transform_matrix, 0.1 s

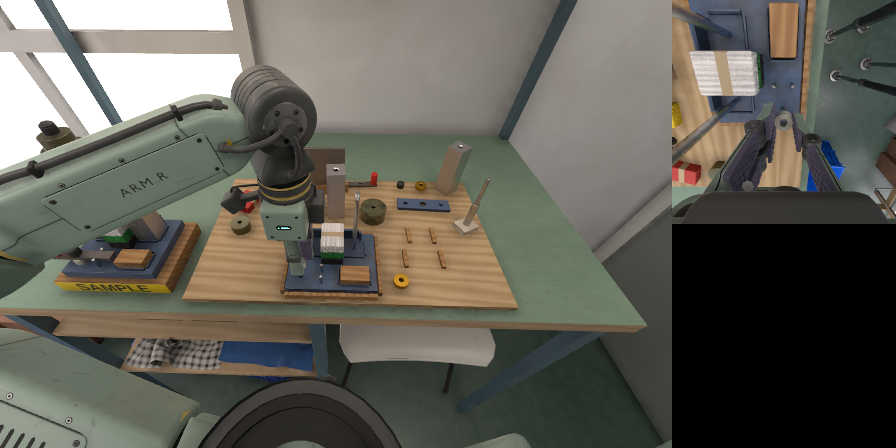R 509 -46 85, 0 0 -100, -95 33 0, 19. Base. Head -17 47. Camera 232 -24 455, 65 -20 -73, -30 -95 0
matrix: -0.325 -0.946 0.002 0.509 -0.946 0.325 0.000 -0.046 -0.001 -0.002 -1.000 0.085; gripper: 0.019
base: 0.000 0.000 0.000
head: -0.303 0.816

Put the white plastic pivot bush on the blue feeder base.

matrix: -0.325 -0.946 0.001 0.510 -0.946 0.325 0.000 -0.046 0.000 -0.001 -1.000 0.080; gripper: 0.001
